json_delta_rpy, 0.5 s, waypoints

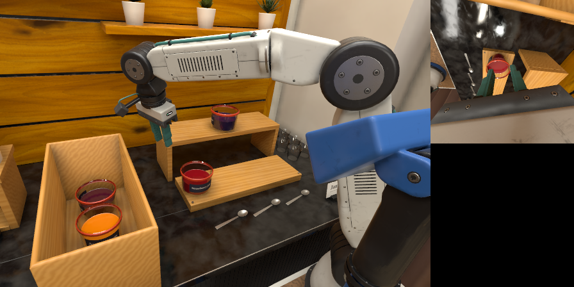R 678 314 248, 10 -20 -97, 92 39 1, 34. Camera 64 482 586, 77 -42 -48, -45 -89 7

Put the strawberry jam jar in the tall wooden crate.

{"arm": {"position": {"x": 48.8, "y": -79.7, "z": -60.4}, "rotation": {"roll": -0.2, "pitch": 0.4, "yaw": 10.4}, "grip": 0.33}}
